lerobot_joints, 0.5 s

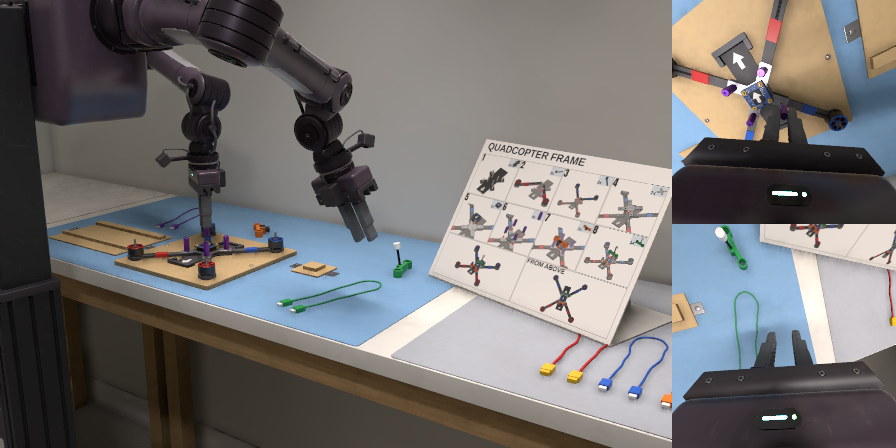R joints 95 104 -120 126 -56 -35 -76, 339 -453 131, 29 -25 -92, -4 -97 25, 22. L joints 79 12 -109 106 -73 -16 159, 322 0 75, 0 1 -100, 40 91 1, 10. Torso joints 871. Base. Camera -601 -1292 494, 69 67 -26, 69 -72 -1
{"right_j1.pos": 95.0, "right_j2.pos": 104.0, "right_j3.pos": -119.9, "right_j4.pos": 126.2, "right_j5.pos": -56.3, "right_j6.pos": -34.7, "right_j7.pos": -76.2, "right_grip.pos": 20, "left_j1.pos": 78.7, "left_j2.pos": 12.2, "left_j3.pos": -109.0, "left_j4.pos": 106.0, "left_j5.pos": -72.7, "left_j6.pos": -16.4, "left_j7.pos": 159.3, "left_grip.pos": 10, "t1.pos": 871.2, "forward.pos": 0.0, "left.pos": 0.0, "turn_left.pos": 0.0}

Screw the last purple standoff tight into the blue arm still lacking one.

{"right_j1.pos": 95.0, "right_j2.pos": 104.1, "right_j3.pos": -119.9, "right_j4.pos": 126.1, "right_j5.pos": -56.2, "right_j6.pos": -34.6, "right_j7.pos": -76.3, "right_grip.pos": 20, "left_j1.pos": 78.1, "left_j2.pos": 12.1, "left_j3.pos": -109.5, "left_j4.pos": 105.3, "left_j5.pos": -72.0, "left_j6.pos": -16.9, "left_j7.pos": 158.6, "left_grip.pos": 0, "t1.pos": 871.2, "forward.pos": 0.0, "left.pos": -0.1, "turn_left.pos": 0.0}
